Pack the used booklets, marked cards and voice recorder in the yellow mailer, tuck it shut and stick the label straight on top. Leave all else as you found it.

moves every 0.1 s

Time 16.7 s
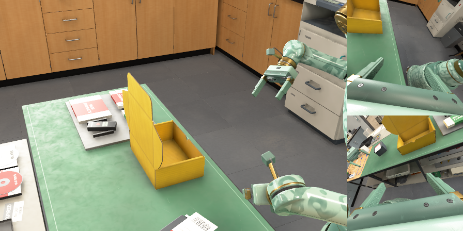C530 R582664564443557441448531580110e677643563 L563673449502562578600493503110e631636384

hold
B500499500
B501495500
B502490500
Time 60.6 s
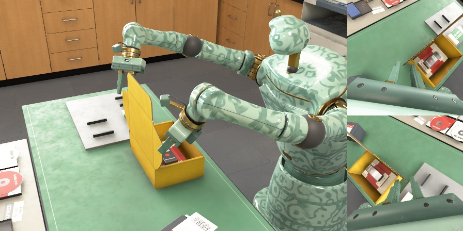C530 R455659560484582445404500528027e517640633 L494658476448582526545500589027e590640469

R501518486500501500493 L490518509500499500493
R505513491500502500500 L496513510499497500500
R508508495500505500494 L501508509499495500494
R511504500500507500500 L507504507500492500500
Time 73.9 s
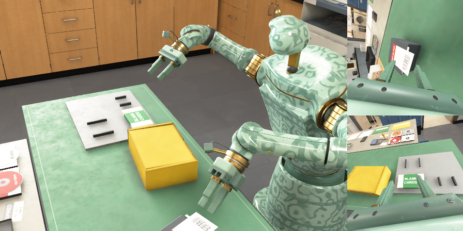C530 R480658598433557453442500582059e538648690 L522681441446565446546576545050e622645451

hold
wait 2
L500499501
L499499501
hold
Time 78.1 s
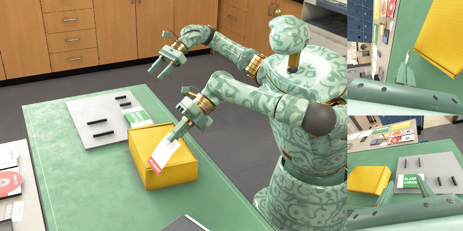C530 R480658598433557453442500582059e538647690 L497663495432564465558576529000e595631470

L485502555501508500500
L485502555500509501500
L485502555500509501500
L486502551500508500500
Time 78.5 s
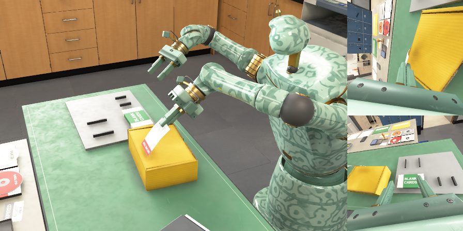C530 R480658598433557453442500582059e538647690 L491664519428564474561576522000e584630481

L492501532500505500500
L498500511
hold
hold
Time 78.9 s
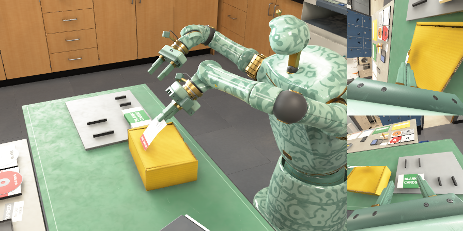C530 R480658598433557453442500582059e538647690 L489665524427564476561576520000e581630486

hold
hold
L501499499
L501499498
hold
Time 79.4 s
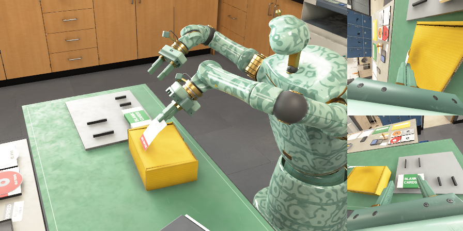C530 R480658598433557453442500582059e538648690 L489664523427564476561576520000e581630486

hold
hold
L504507505
L507515509
L512519509500501500500
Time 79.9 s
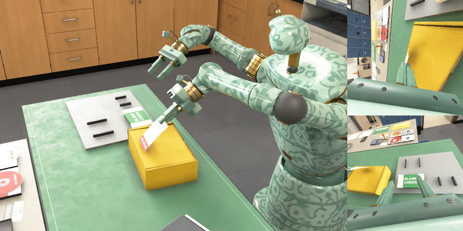C530 R480658598433557453442500582059e538648690 L491668525427564476561577520000e581631486

L516521507
L516522505
L512523504
L508521502
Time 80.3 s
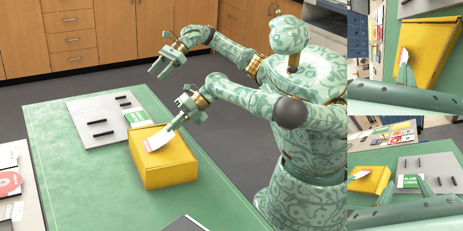C530 R480658598433557453442500582059e538648690 L496676528427564477561577519000e581634483

L505518501500500500514
L502508500
L499500500
L499497500
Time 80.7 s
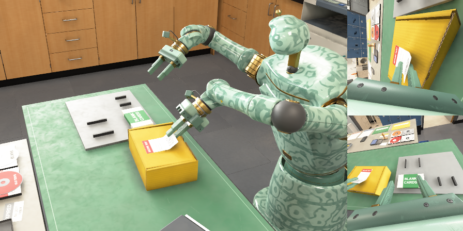C530 R480658598433557453442500582059e538648690 L497682528427564477561577519014e580636483

L501498500
L508498502
L515497505
L522494507
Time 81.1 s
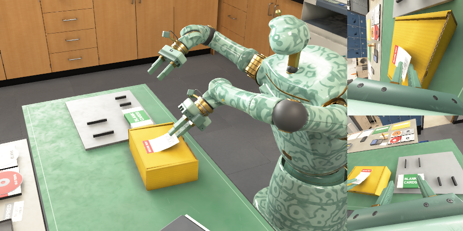C530 R480658598433557453442500582059e538648690 L500681529427564477561577519014e581635482

L523492507
L515495505
L506498502
hold
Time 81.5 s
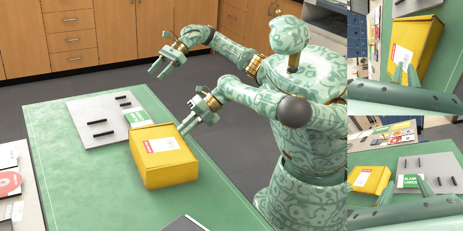C530 R480658598433557453442500582059e538648690 L507680531427564477561577519014e583632482

hold
L483501494
L469505488
L475514490
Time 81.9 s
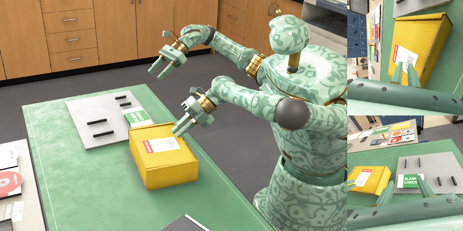C530 R480658598433557453442500582059e538647690 L500681528427565477562576519014e581634482

L489518496
L498512500
hold
hold
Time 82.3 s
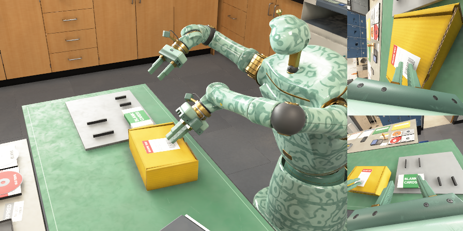C530 R480658598433557453442500582059e538647690 L497685527426564477561577519013e580638482

L495494499
L488486497
L481488494
L481498493
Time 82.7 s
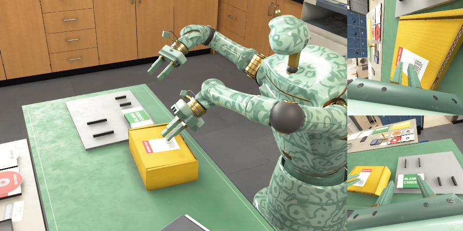C530 R480658598433557453442500582059e538648690 L492681526427564477562576519014e579637484

L486509495
L493514498
L498509500
L499503499
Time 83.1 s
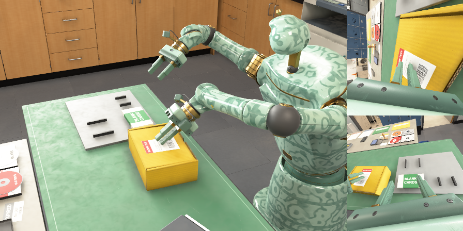C530 R480657598433557453442500582059e538647690 L488684525427564477561577519013e577640484

L494495498
L488488496
L482489494
L481497494
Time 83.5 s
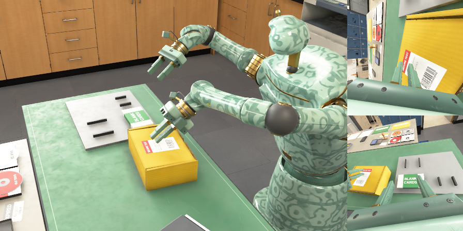C530 R480658598433557453442500582059e538648690 L483681523427565477562576519014e576640486

L486508496
L493513498
L498508499
hold
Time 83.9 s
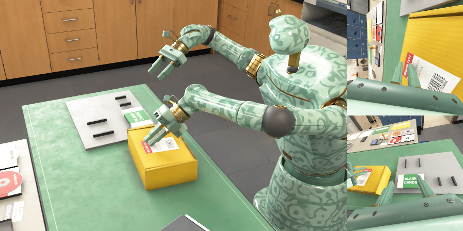C530 R480657598433557453442500582059e538647690 L479684522427564477561577519013e574643487

hold
L506487500500500499507
L514471499500500499517
L526466495
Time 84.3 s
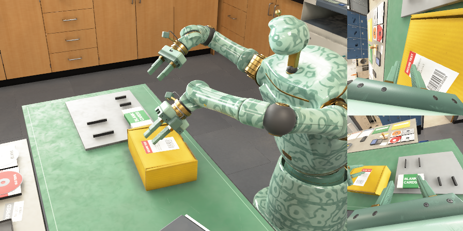C530 R480658598433557453442500582059e538648690 L481679522427564477562576519030e576639486

L537472488500499500510
L543478484
L546480482500500500510
L548480482
